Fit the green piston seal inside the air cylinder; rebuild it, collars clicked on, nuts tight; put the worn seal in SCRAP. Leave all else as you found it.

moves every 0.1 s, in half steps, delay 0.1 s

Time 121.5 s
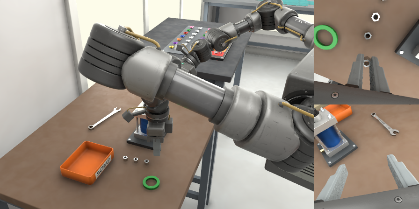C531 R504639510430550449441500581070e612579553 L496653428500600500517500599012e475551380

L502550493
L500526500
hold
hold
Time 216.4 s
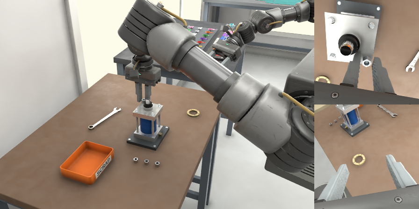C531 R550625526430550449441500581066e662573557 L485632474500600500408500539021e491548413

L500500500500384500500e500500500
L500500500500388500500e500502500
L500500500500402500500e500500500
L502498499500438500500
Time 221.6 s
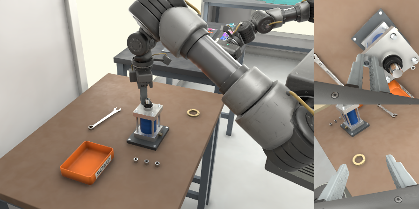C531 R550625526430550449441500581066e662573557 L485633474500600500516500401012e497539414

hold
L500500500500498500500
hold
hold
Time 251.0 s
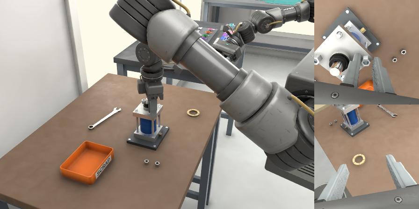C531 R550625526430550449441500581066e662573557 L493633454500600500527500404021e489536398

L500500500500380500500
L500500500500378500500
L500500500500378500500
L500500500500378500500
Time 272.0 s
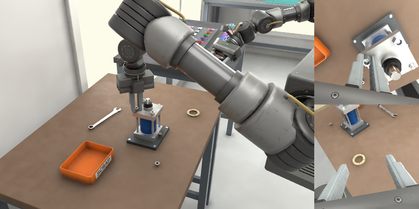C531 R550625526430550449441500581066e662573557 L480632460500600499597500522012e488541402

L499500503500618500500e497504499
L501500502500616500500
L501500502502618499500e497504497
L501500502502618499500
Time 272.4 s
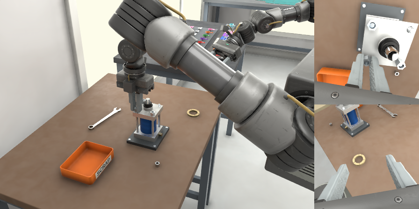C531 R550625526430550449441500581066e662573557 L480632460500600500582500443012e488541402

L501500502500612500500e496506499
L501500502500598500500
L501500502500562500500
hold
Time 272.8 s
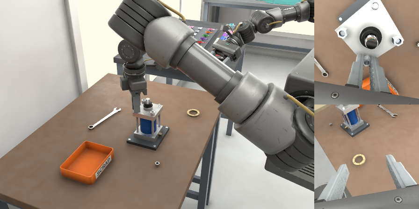C531 R550625526430550449441500581066e662573557 L479632460500600500529500404012e488541402

hold
hold
L500500500500492500510
L500500500500480500509
L501500502500450500500
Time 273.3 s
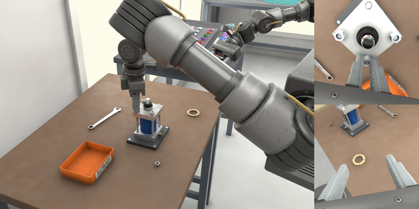C531 R550625526430550449441500581066e662573557 L479632460500600500519500402012e488540402

L500500500500420500500
L499500498500396500500
L501500497502382499500
L502500499502374499500
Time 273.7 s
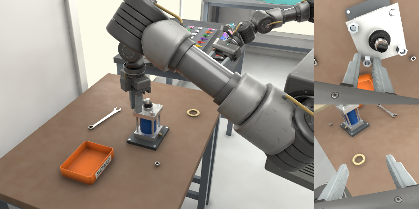C531 R550625526430550449441500581066e662573557 L480632461500600500564500423021e486543401

L500500500500374500500e491516499
L500500500500374500500e501502504
L500500500500374500500
L502498499500374500500e501498502
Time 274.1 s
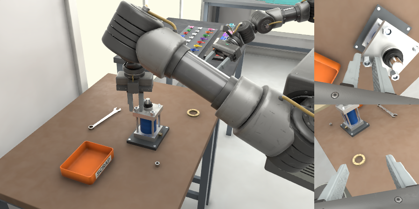C531 R550625526430550449441500581066e662573557 L479633460500600500600500502021e484546401

L500500500500374500500e501498502
L500500500500374500500e503494501
L500500500500374500500e500502500
L500498500500374500500e502498499
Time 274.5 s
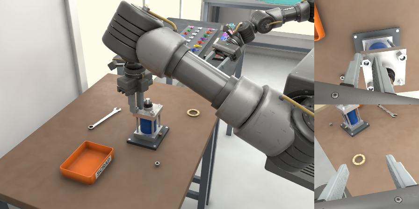C531 R550625526430550449441500581066e662573557 L480633460500600500562500578021e484547401

L500500500500374500500e500502500
L500500500500374500500e500500500
L500500500500372500500e498502501
L501500497500374500500e500498500
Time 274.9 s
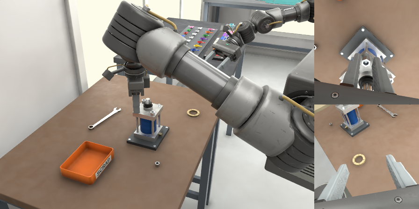C531 R550625526430550449441500581066e662573557 L480632461500600500478500598021e484547401

L501500497500374500500e500500500
L500500500500374500500e502500499
L500500500500374500500e500502500
L500500500500374500500e500498500
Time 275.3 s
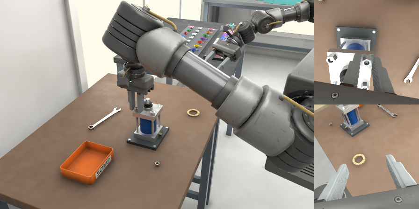C531 R550625526430550449441500581066e662573557 L480633460500600500416500554021e484547401

L500500500500376500500e497502499
L500500500500382500500e500500500
L500500500500394500500
L500500500500434500500
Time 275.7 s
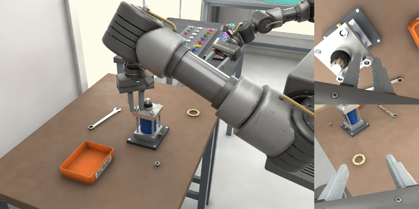C531 R550625526430550449441500581066e662573557 L480633460500600500408500460021e484547401

L500500500500474500500
hold
hold
hold
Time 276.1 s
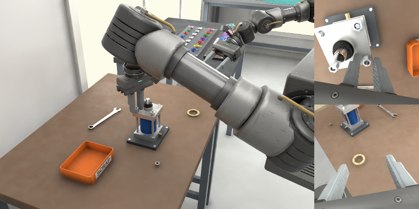C531 R550625526430550449441500581066e662573557 L480633461500600500424500435021e483548401

L500500500500500500479
hold
hold
hold
hold
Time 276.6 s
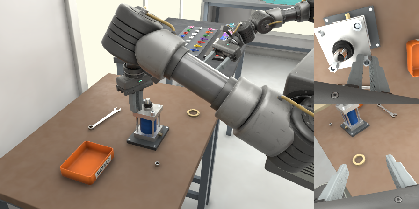C531 R550625526430550449441500581066e662573557 L479633461500600500424500435012e483548401

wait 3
L501500497500536500500e506488498
L501500497502574499500
L501500497500600500500
L501500497500612500500e513476502
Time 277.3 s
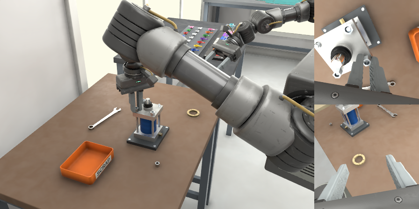C531 R550625526430550449441500581066e662573557 L480633461500600500407500463012e484546401

L501500497500616500500
L501500497500618500500
L501500497498618501500
L499500498498618501500e508492504
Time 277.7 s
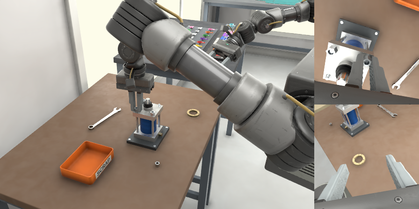C531 R550625526430550449441500581066e662573557 L480633461500600500409500542012e487542401

L499500498500618500500e503498501
L499500498500616500500e502498499
L499500498500618500500e500500500
L499500498500618500500
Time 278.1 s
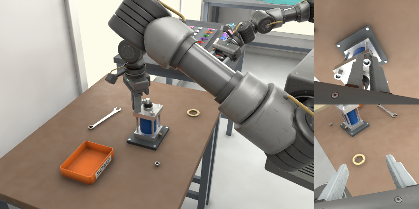C531 R550625526430550449441500581066e662573557 L480633460500600500470500595012e488541401

L499500498500618500500e500500500
L497500499500618500500
L498500501500616500500e496506499
L498500501500616500500
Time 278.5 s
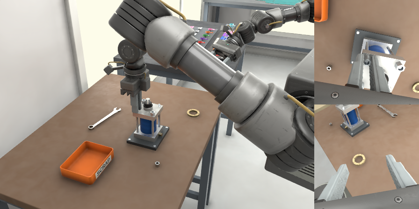C531 R550625526430550449441500581066e662573557 L480633460500600500550500587012e488540402

L498500501500618500500e497504497
L500500500500618500500
L500500500502618499500e497502497
L500500500502618499500
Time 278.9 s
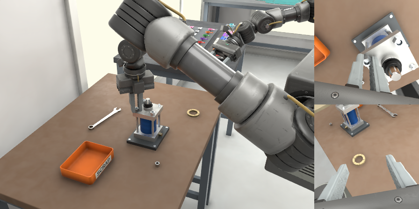C531 R550625526430550449441500581066e662573557 L480633460500600500597500522012e488541402

L500500500500618500500e497502499
L500500500500618500500e498502501
L500500500500618500500e495506498
L503500501500616500500
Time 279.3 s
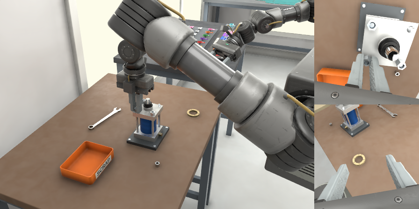C531 R550625526430550449441500581066e662573557 L480633460500600500588500452012e488541401

L503500501500612500500e500502500
L502500499500600500500
L502500499499564498500
hold
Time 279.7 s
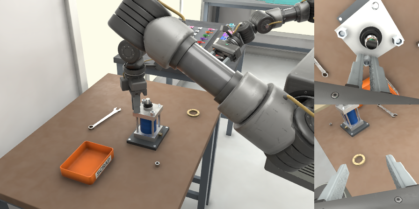C531 R550625526430550449441500581066e662573557 L479633460500600500523500403012e488541401

hold
L502500499500500500500
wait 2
L502500499500492500510
L502500499500480500509
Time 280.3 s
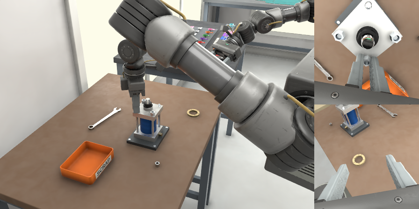C531 R550625526430550449441500581066e662573557 L479633460500600500518500402012e488540402

L502500499500452500500
L502500499500422500500
L502500499500398500500
L502500499500384500500
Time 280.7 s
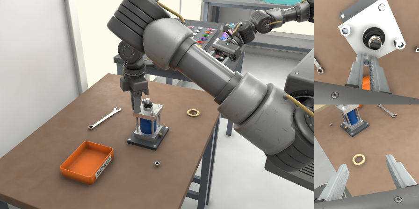C531 R550625526430550449441500581066e662573557 L479633460500600500546500411012e487542401

L502500499500378500500
L500500500502378499500
L498500501500380500500e495508498
L500500500500380500500e500500500
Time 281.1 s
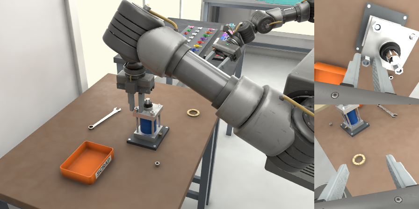C531 R550625526430550449441500581066e662573557 L480633460500600500597500476021e484547400

L500498500500378500500e503494501
L502500499500378500500
L499500498500378500500e502498499
L499502498500378500500e502498499
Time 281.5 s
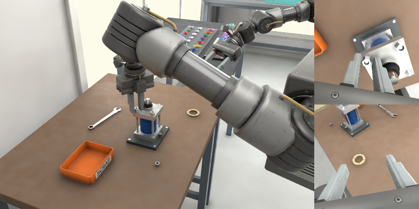C531 R550625526430550449441500581066e662573557 L480633460500600500582500557021e484547401

L500498500500378500500e504492501
L503498501500378500500
L500500500500378500500e503498501
L499502498500378500500
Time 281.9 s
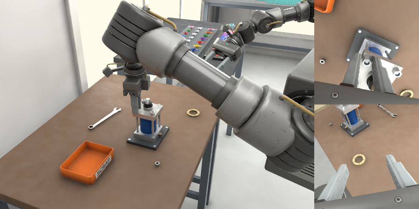C531 R550625526430550449441500581066e662573557 L480633460500600500511500599021e484547401

L499500498500378500500e503494501
L500498500500380500500e501498502
L500498500500386500500e501500502
L500500500500398500500e501500502
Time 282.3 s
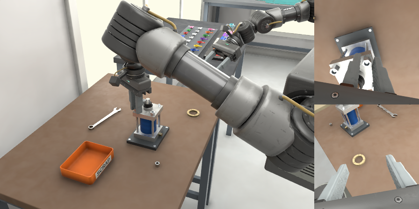C531 R550625526430550449441500581066e662573557 L480633460500600500432500573021e484546400

L500500500500436500500
hold
hold
hold
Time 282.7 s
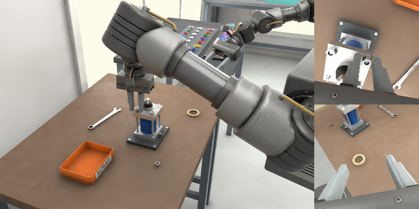C531 R550625526430550449441500581066e662573557 L480633460500600500406500533021e484547401

L500500500500478500500
L500500500500456500500
L499500498500448500500e500500500
L499500498500456500500e506488500
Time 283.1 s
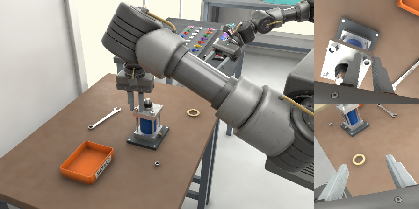C531 R550625526430550449441500581066e662573557 L480633460500600500402500519021e483548401

L500498500500472500500
hold
L500500500
hold
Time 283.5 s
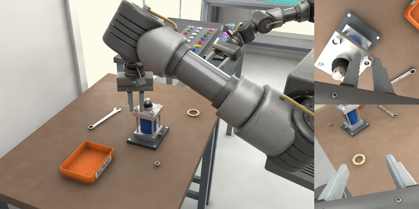C531 R550625526430550449441500581066e662573557 L480633460500600500400500498021e484546401

hold
L500500500500500500479
hold
hold
hold
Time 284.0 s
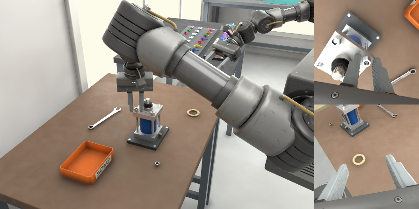C531 R550625526430550449441500581066e662573557 L480633460500600500400500498021e484546401

hold
hold
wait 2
L500500500500538500500
L500500500500578500500e511482501
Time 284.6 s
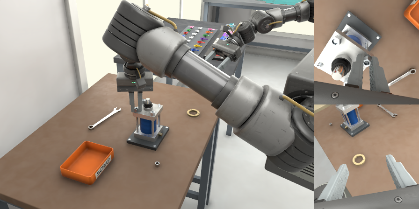C531 R550625526430550449441500581066e662573557 L480633460500600500400500499012e484546401

L500500500500608500500
L500500500500618500500
L500500500500622500500
L500500500500622500500
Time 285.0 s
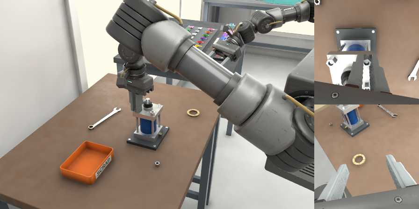C531 R550625526430550449441500581066e662573557 L480633460500600500427500569012e486543401

L500500500500624500500e504494501
L500500500500624500500e499500498
L500500500500624500500e499500498
L500500500500626500500e500498500
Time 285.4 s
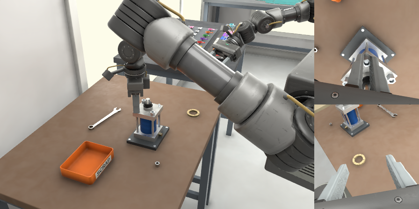C531 R550625526430550449441500581066e662573557 L480633460500600500506500600012e488541401

L500500500500624500500e498502501
L500500500500624500500
L500500500500626500500e500502500
L500500500500626500500
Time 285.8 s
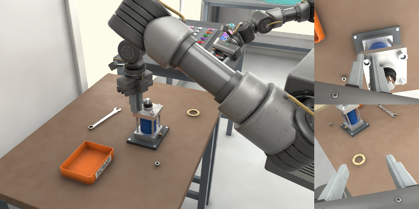C531 R550625526430550449441500581066e662573557 L480633460500600500580500559012e488541402

L500500500500624500500e497504499
L500500500500624500500e498502501
L500500500500626500500e497504499
L500500500500624500500e498502501
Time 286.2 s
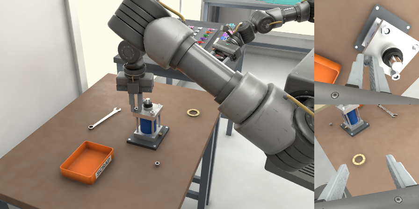C531 R550625526430550449441500581066e662573557 L480633460500600500597500476012e488541401

L500500500500618500500
L500500500500604500500e504494501
L500500500500568500500
L499500498500528500500
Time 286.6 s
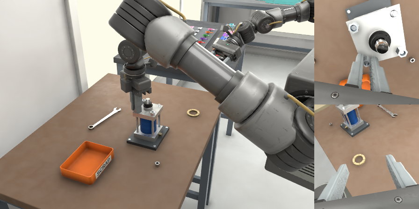C531 R550625526430550449441500581066e662573557 L480633460500600500553500415013e488540402

L499500498500508500500
hold
hold
L499500498500502500511
hold
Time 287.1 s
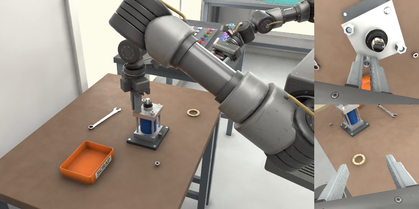C531 R550625526430550449441500581066e662573557 L480633460500600500548500413013e488540402

hold
hold
hold
hold
L500476500500496500500
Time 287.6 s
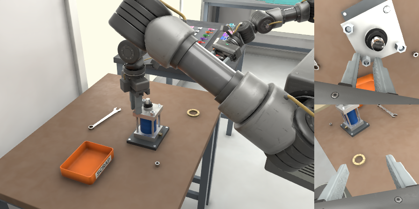C531 R550625526430550449441500581066e662573557 L480633460500600500548500412024e488540401

L501452497500488500500
L510442480500458500500
L522452459500426500500
L532478438500402500500
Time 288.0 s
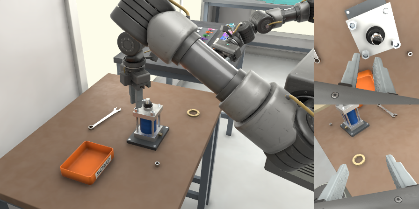C531 R550625526430550449441500581066e662573557 L480626459500600500558500419024e489536399

L535506424500392500500
L535532422500388500500e465522436
L533546429500390500500e466528446
L533556436499388498500e469536458
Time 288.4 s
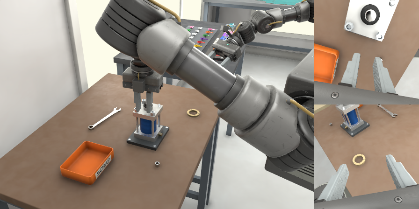C531 R550625526430550449441500581066e662573557 L487625445500600500598501478024e483538385

L532564440499388498500
L526570447499388498500
L523574452500388500500
L520578459500390500500e476552491
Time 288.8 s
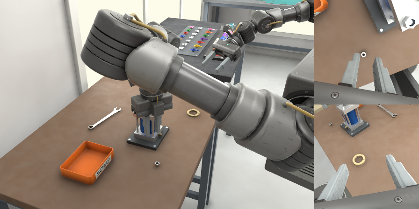C531 R550625526430550449441500581066e662573557 L493638433500600500585500553024e477546378

L515576469500402500500e480548498
L511564482500430500500
L503550490500462500500
L501526497500486500500
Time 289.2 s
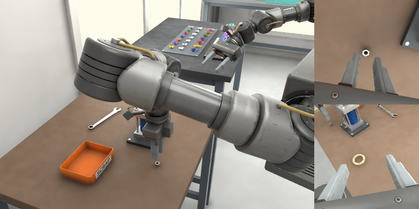C531 R550625526430550449441500581066e662573557 L496652426500600500537500593024e473557377

L500510500
L500500500500500500500
hold
L500498500
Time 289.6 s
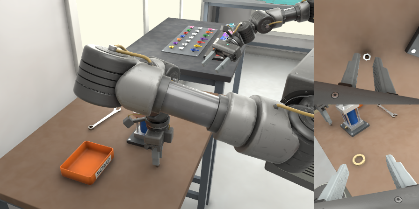C531 R550625526430550449441500581066e662573557 L497657426500600500528500596024e472560378

hold
L500502500
L501520502
L501538502
L500532500
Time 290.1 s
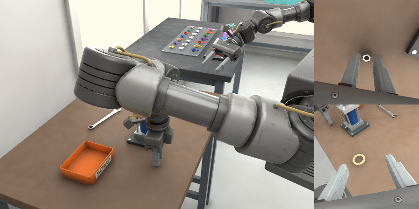C531 R550625526430550449441500581066e662573557 L497659426500600500528500596024e472561378

hold
hold
L502500499
hold
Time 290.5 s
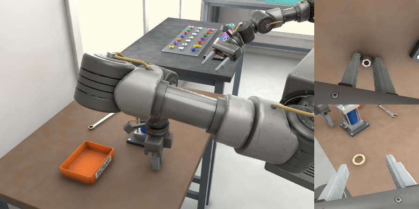C531 R550625526430550449441500581066e662573557 L497662426500600500528500596024e471564379

L500500500500500500476
hold
hold
hold
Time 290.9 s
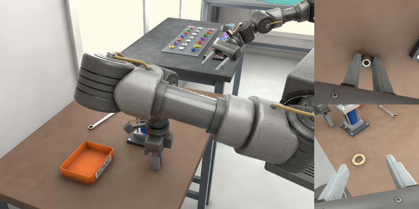C531 R550625526430550449441500581066e662573557 L497662426500600500528500596013e471564379

hold
hold
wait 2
L499474504500488500500
L499446511500468500500
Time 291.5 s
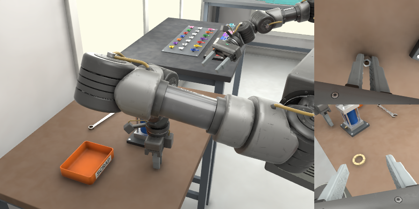C531 R550625526430550449441500581066e662573557 L497662426500600500527500596012e471564379

L502420525500436500500e518442502
L506408540500406500500e524436515
L504404554500390500500e530436526
L503404564500384500500e533442533
